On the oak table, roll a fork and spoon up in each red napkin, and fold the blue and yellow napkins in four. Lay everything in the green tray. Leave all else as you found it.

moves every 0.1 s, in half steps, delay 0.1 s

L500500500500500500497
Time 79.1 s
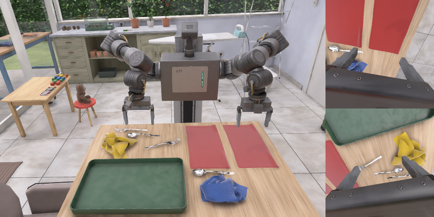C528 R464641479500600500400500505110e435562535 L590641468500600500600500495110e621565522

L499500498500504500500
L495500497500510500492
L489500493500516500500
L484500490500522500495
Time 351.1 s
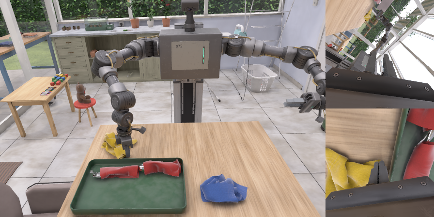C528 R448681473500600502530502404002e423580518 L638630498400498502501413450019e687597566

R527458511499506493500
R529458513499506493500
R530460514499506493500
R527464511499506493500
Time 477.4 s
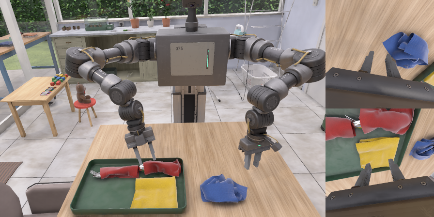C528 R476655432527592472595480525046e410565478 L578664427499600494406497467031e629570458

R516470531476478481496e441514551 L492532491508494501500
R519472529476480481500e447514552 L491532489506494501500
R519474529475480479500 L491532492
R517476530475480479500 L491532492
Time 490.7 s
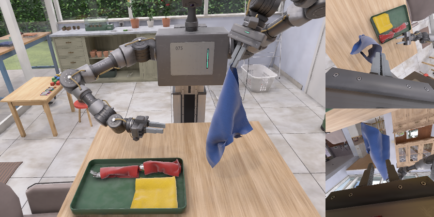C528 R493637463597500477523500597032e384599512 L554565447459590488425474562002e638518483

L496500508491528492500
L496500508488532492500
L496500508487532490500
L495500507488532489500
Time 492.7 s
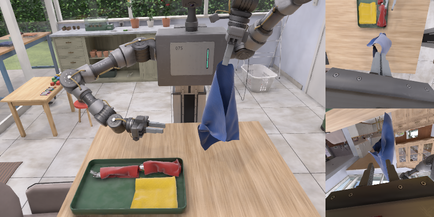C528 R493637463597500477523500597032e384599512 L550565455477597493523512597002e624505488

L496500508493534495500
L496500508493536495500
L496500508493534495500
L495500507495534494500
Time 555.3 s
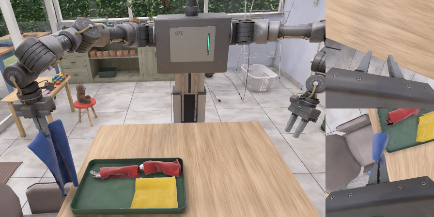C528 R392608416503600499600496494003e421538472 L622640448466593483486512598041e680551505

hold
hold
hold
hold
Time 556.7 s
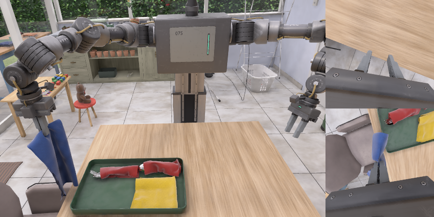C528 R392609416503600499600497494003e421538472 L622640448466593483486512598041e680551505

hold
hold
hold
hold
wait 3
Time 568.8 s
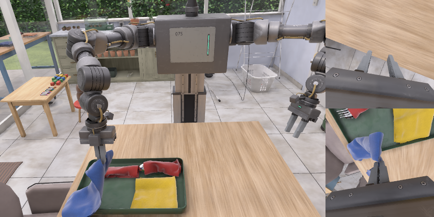C528 R439635408499599485600500495003e418547473 L622640448466593483486512598041e680551505

R501500507
hold
hold
hold
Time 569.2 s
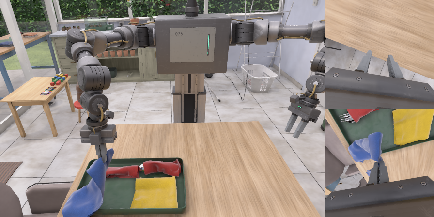C528 R439635410500599486600500495003e417547473 L622640448466593483486512598041e680551505

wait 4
R493494498
R489486496498500501500
R481476495
R478470495497500500500
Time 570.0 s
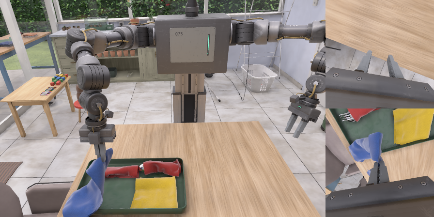C528 R438634409499599486600500495003e417546473 L622640448466593484486512598041e680551505

R472466495497500500500
R469464494496500501500
R468464496
R469464497496500501500
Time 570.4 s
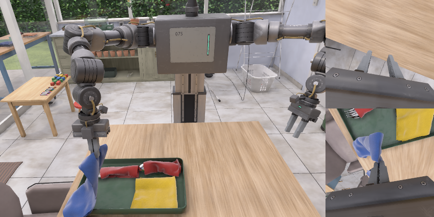C528 R433627408499599483600500495003e414543475 L622640448466593483486512598041e680551505

R470466499
R467466498496500501500
R467468501497500500500
R467468501497502500500
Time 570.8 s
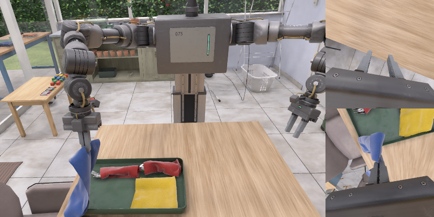C528 R426620407499598481600500495003e410539479 L622640448466593484486512598041e680551505

R468466503496500501500
R467464504496500501500
R467462507494500499500
R467462507
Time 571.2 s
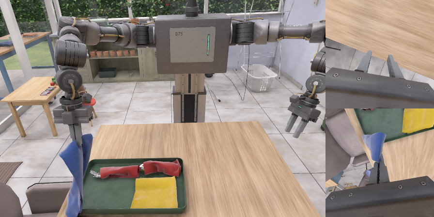C528 R421614408499598478600500495003e408536482 L622640448466593484486512598041e680551505

R466462510497500500500e482474525
R466462510496500501500
R466466512
R466472512496500501500
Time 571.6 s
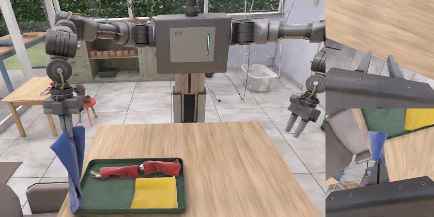C528 R414606409499597475600500495003e404531486 L622640448466593483486512598041e680551505

R463476512
R462484513497500500500
R461492512497502500500
R459498513
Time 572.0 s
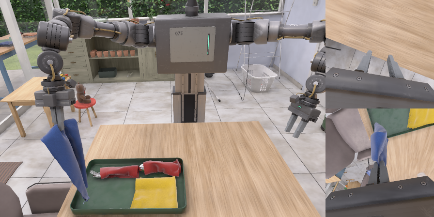C528 R407601412499596473600500495003e400530491 L622640448466593483486512598041e680551505

R459502513
R459506516
R463508515
R467510514
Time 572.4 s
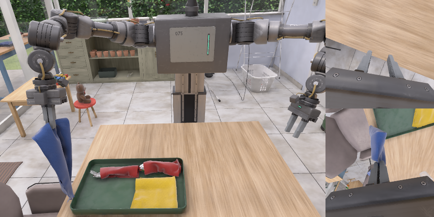C528 R399602414499596472600500494003e396531494 L622640448466593483486512598041e680551505

R473508512
R481508508
R488504505
hold
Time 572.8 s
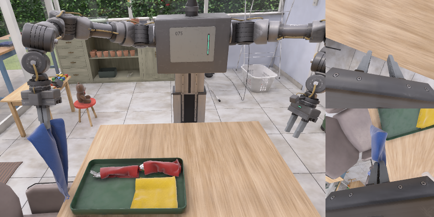C528 R393603417499596472600500494003e394532497 L622640448466593483486512598041e680551505

hold
hold
hold
hold
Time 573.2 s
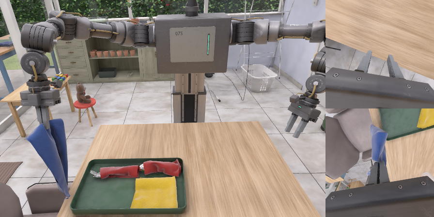C528 R393603417499596472600500494003e394532497 L622640448466593483486512598041e680551505

hold
hold
hold
hold
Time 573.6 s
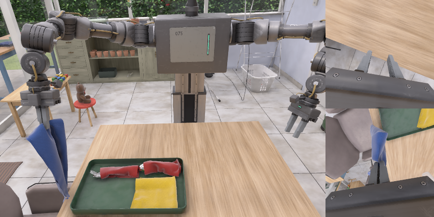C528 R393603417499596472600500494003e394532497 L622640448466593483486512598041e680551505

hold
hold
hold
hold
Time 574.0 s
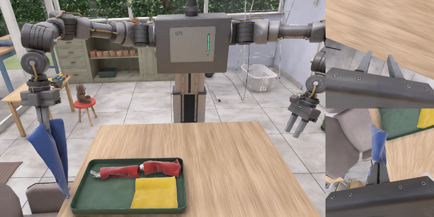C528 R393603417499596472600500494003e394532497 L622640448466593483486512598041e680551505

hold
hold
hold
R500500500
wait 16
R486500501503500500500
R468502503507500499500
R453506505510500500500
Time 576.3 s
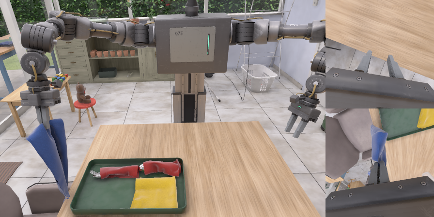C528 R392603417498596473600500494003e394532496 L622640448466593483486512598041e680551505

R443512506513500500500
R441516504516500500500
R444520505517500499500
R455524506516500500500
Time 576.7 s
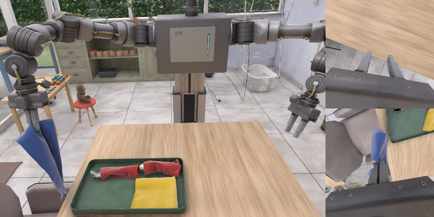C528 R382606418499598481600500495003e400533490 L622640448466593483486512598041e680551505

R466526502513500500500e567542434
R477530501510500500500
R487522500506500501500
R494514502
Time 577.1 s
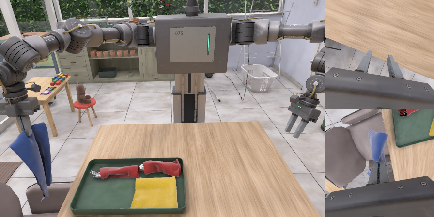C528 R375611418500600490600499495003e412541477 L623640448466593483486512598041e680551505

hold
hold
hold
hold
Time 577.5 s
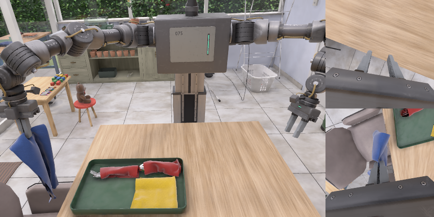C528 R374612418500600491600500495003e413542476 L622640448466593483486512598041e680551505

hold
hold
hold
hold
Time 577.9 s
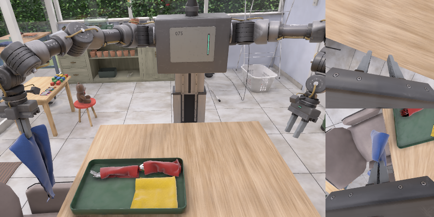C528 R374612418500600491600500495003e413542476 L622640448466593484486512598041e680551505

hold
hold
hold
hold
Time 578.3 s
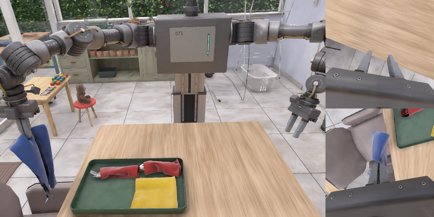C528 R374612418500600491600500495003e413542476 L622640448466593484486512598041e680551505

hold
hold
hold
hold
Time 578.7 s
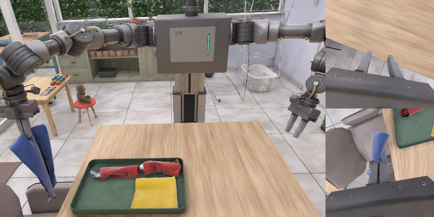C528 R374612418500600491600500495003e413542476 L622640448466593483486512598041e680551505

hold
hold
hold
hold
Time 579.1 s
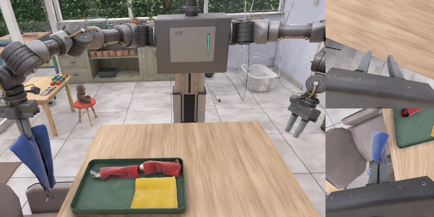C528 R374612418500600491600500495003e413542476 L622640448466593483486512598041e680551505

hold
hold
hold
hold
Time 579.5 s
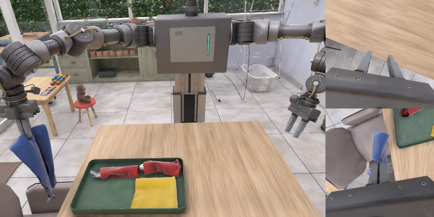C528 R374612418500600491600500495003e413542476 L622640448466593483486512598041e680551505

hold
R498510501
R497524500
R496540501497500500500
R496548501
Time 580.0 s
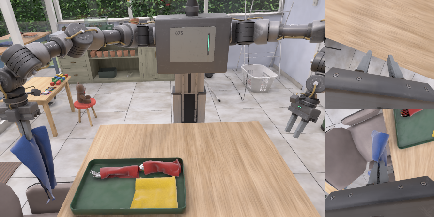C528 R374615418500600491600500495003e412543476 L623640448466593483486512598041e680551505

R495554504e479526512
R497558503497500500500e481532511
R498558501496500501500e476532515
R500560500
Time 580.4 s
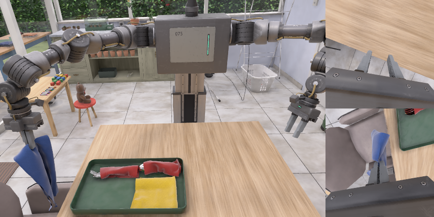C528 R373628419500599489600500495003e407550479 L622640448466593484486512598041e680551505

R500562500
R501566502
R504570499
R507572499503500500500
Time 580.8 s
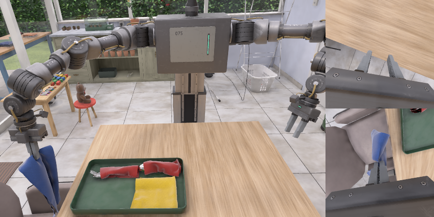C528 R373639419499599488600500495003e407556479 L622640448466593483486512598041e680551505

R509570498
R512564498
R512552498
R514540499502502499500
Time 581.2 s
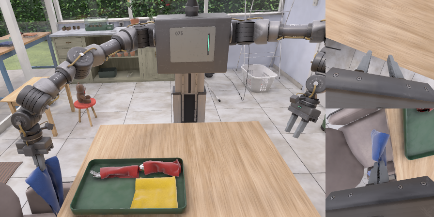C528 R376654419499599490600500495003e411567477 L622640448466593484486512598041e680551505

R519524498504500499500
R527516498506500501500
R539508497506500501500
R549508496507500499500
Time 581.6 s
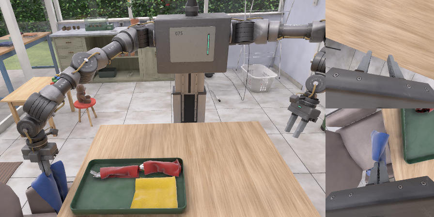C528 R380657418499600492600500495003e414570475 L622640448466593484486512598041e680551505

R560506494507500499500
R566506495507500499500
R567502494507500499500
R560502497
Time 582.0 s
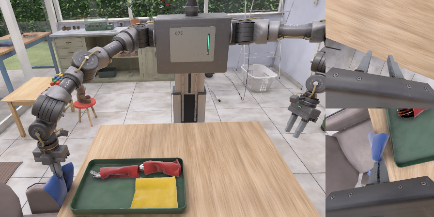C528 R391659418500600497600500495003e416569474 L622640448466593483486512598041e680551505

R547500497504500499500
R533500499
R519500498
hold
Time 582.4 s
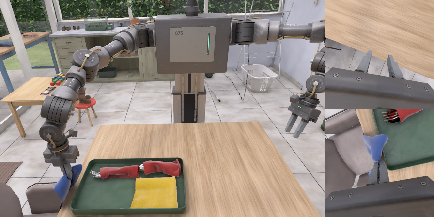C528 R400659417500600500600500495003e417568473 L622640448466593483486512598041e680551505

hold
hold
hold
hold
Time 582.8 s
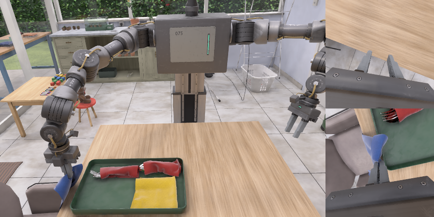C528 R400659417500600500600500495003e417567473 L622640448466593484486512598041e680551505

hold
hold
hold
hold
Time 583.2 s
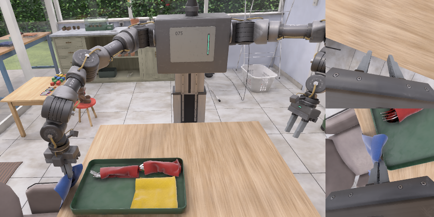C528 R400659417500600500600500495003e417567473 L622640448466593483486512598041e680551505

hold
R508500501
R517500499
R527502498
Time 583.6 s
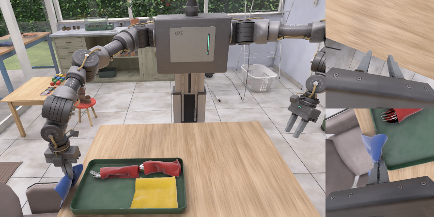C528 R401659417500600500600500495003e417567473 L622640448466593483486512598041e680551505

R533502499
R540502498
R541500497
R541500497
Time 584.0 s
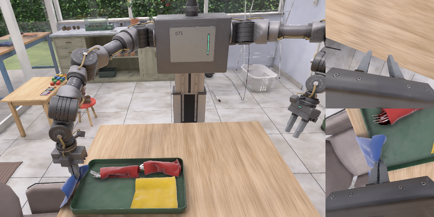C528 R408659417500600500600500495003e416567473 L622640448466593483486512598041e680551505

R541500497
R541500497
R541500497
R543498498
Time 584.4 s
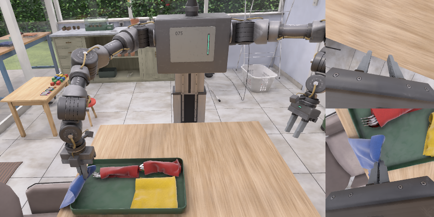C528 R416659416500600500600500495003e417566473 L622640448466593483486512598041e680551505

R543498498
R541496497
R541496497
R541494497
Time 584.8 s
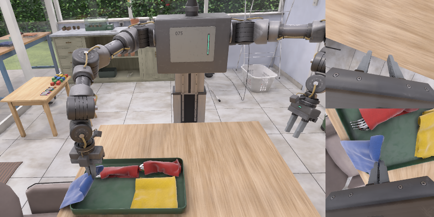C528 R425659416500600500600500495003e419566472 L622640448466593483486512598041e680551505

R541492497
R537492498
R530492499
R523494499
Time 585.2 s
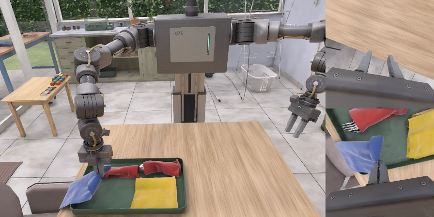C528 R432657415500600500600500495003e421565471 L622640448466593484486512598041e680551505

R517496499
hold
hold
R500500500
